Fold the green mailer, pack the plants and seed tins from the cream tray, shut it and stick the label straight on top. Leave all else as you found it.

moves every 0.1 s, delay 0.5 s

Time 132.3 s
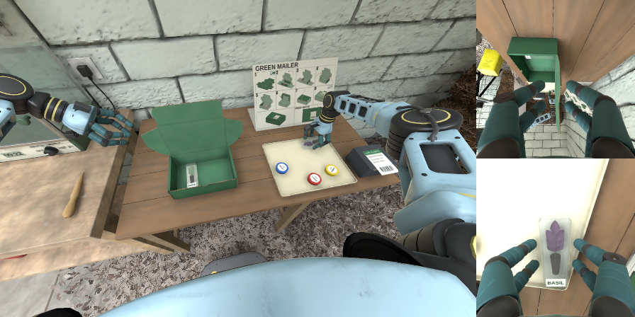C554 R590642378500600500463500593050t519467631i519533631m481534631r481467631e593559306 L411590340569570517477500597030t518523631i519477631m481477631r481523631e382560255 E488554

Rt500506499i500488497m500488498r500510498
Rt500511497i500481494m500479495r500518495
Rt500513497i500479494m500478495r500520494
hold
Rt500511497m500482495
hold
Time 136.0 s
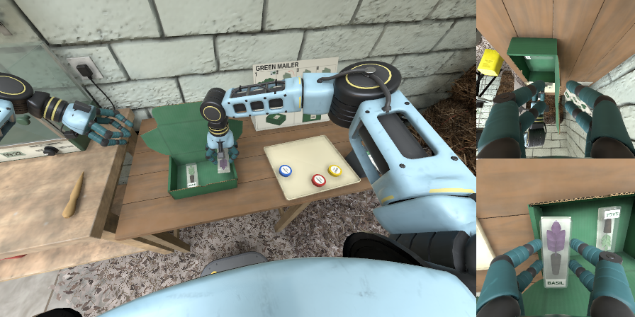C554 R481619336501600499401501484038t519473630i519528631m481528630r481473631e550544316 L411590340569570517477500597030t518523631i519477631m481477631r481523631e382560255 E488554

R502542500e490522497
R502531500501500500500t500508498i500484495m500488497r500514496
R503518500t500503499i500494499m500496499r500505499
R502508499t500499500i500501500m500501500r500499500
Rt500497500i500503500m500503500r500497500
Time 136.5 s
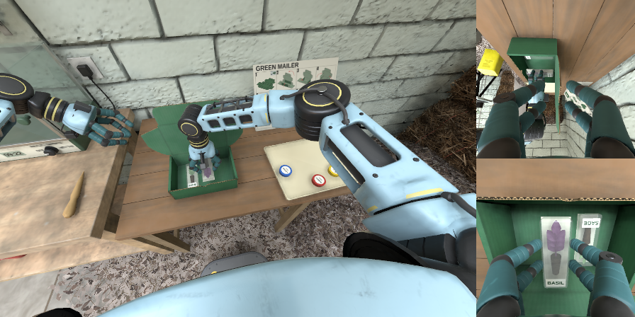C554 R470632333500600499403500477038t519473630i519528631m481528630r481473631e540554314 L411590340569570517477500597030t518523631i519477631m481477631r481523631e382560255 E488554

Rt500495500i500505500m500505500r500495500
Rt500494500i500506500m500506500r500494500
Ri500504500
Rt500497501m500502501
hold
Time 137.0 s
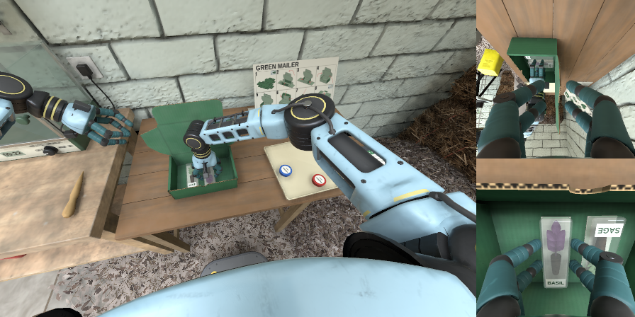C554 R470641333500600500403500477042t519472630i519530631m481529630r481471631e539557314 L411590340569570517477500597030t518523631i519477631m481477631r481523631e382559255 E488554

hold
R501477500
R502456500t500499500i500502500m500502500r500498500
R504440500
R510439499e516468504
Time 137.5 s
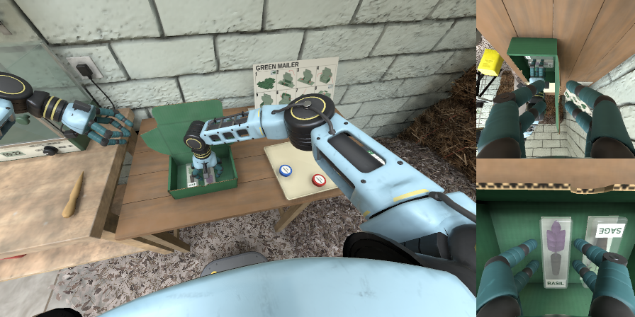C554 R470642333500600500403500477053t519465631i519535631m481535631r481465631e539557313 L411590340569570517477500597030t518523631i519477631m481477631r481523631e382559255 E488554

R526453501t500499500m500501500e528473505
R544470504e543479505
R560484506e554486504
R568492507e561489500
R571495507e562492496
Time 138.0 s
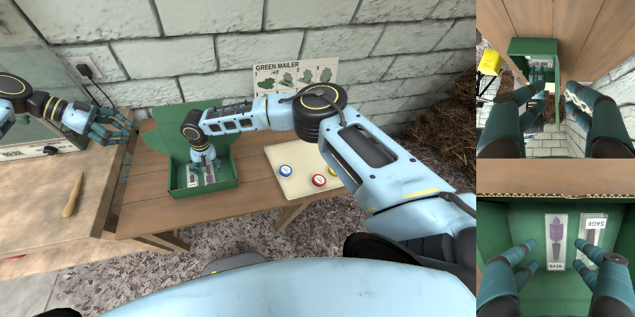C554 R471627334500600501403500477055t519465631i519536631m481536631r481464631e543549315 L411590340569570517477500597030t518523631i519477631m481477631r481523631e382560255 E488554

R572497506e562493491
R571497505
R570499505499502499500
R567501504499514500500
R564504502499528500500
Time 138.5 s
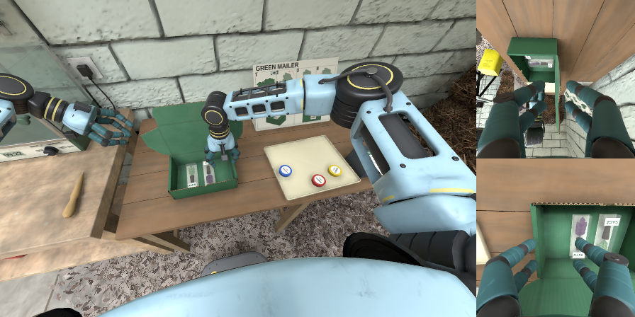C554 R492619336499600501403500477056t519464631i519536631m481536631r481464631e564543316 L411590340569570517477500597030t518523631i519477631m481477631r481523631e382560255 E488554

R561507500499539499500e544502478
R559508499499545499500e541502476
R557509499499547499500e538503475
R556510499499547500500e537506473
R556510499500547500500e534507472
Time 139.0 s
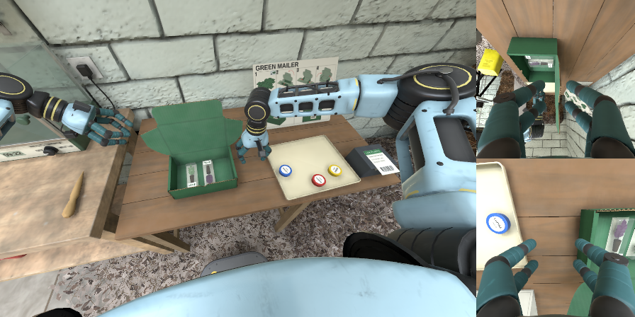C554 R519618339499600501401499489056t519464631i519536631m481536631r481464631e587542309 L411590340569570517477500597030t518523631i519477631m481477631r481523631e382560255 E488554

R553510498500545499500
R539507498500533499500
hold
hold
hold
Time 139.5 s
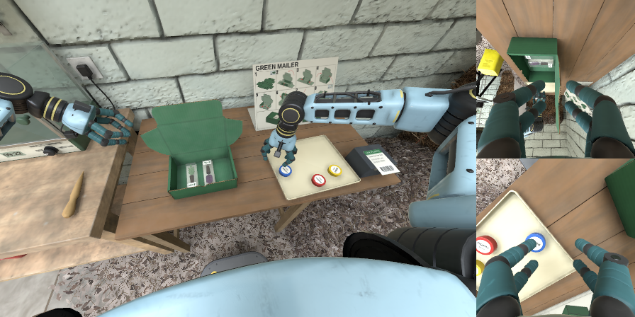C554 R544623339499600500417499555056t519464631i519536631m481536631r481464631e603544299 L411590340569570517477500597030t518523631i519477631m481477631r481523631e382560255 E488554

hold
hold
R501499499500500500500
hold
R500509499i500499500r500501500
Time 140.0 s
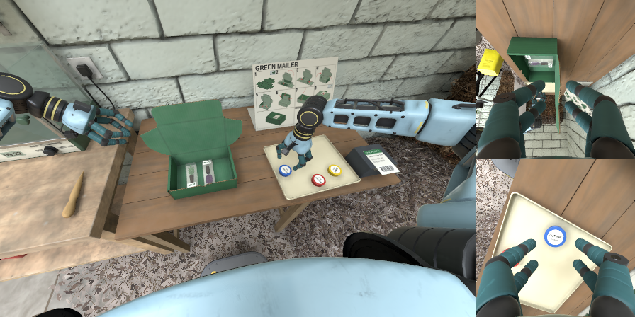C554 R551624339500600500431500573056t519464631i519536631m481536631r481464631e609545293 L411590341569570517477500597030t518523631i519477631m481477631r481523631e382560255 E488554

R500527499
R500541498
R500544498
R500538498
R500530498
R500520499
hold
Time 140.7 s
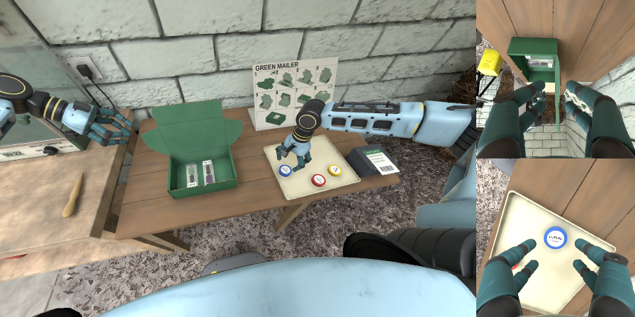C554 R551630339500600500431500573056t519464631i519536631m481536631r481464631e607547295 L411590341569570517477500597030t518523631i519477631m481477631r481523631e382560255 E488554

R500505499
hold
R501500499t500505500i500495500m500495500r500505500
hold
Rt500505500i500495500m500495500
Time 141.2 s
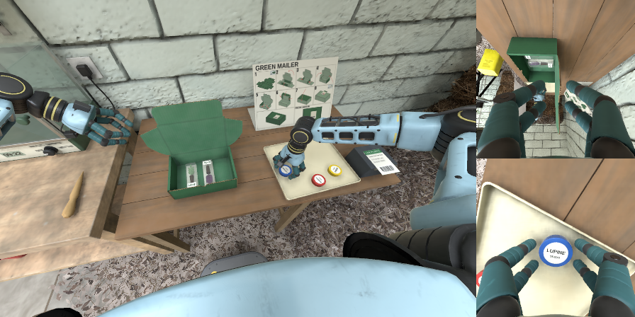C554 R551642338500600500431500573055t519464631i519536631m481536631r481464631e605551297 L411590340569570517477500597030t518523631i519477631m481477631r481523631e382560255 E488554

Rt500505500i500495500m500495500r500505500
Rt500505500i500495500m500495500r500505500
Rt500505500i500495500m500495500
Rt500505500i500495500m500495500r500504500
Rt500502500i500495500m500494500r500504500
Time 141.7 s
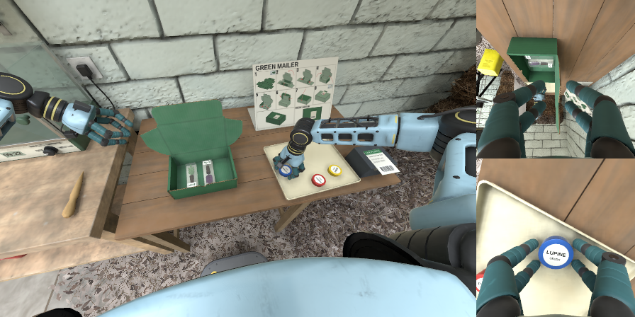C554 R551643338500600500431500573047t519468631i519532631m481532631r481468631e605551297 L411590340569570517477500597030t518523631i519477631m481477631r481523631e382560255 E488554

Ri500498500m500498500r500501500
Rt500506499i500491498m500491498r500508499
Rt500511497i500484495m500484495r500516496
Rt500514496i500480494m500479493r500521494
Ri500481494
Rr500519494
Rt499508498i500487496m500487496r500513496
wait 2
